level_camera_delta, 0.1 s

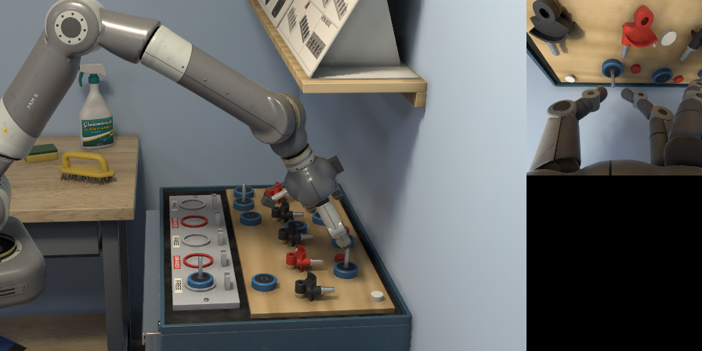R 164 695 1540, 47 87 13, -15 -7 99, 23, tips 0 -24 176, 30 122 159, 0 22 178, -30 122 159. Base. Camera 799, 1 35 94, 100 -2 0

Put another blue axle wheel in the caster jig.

R514506502500500497501t500500500i500502498m500500500r500502498 B500500500
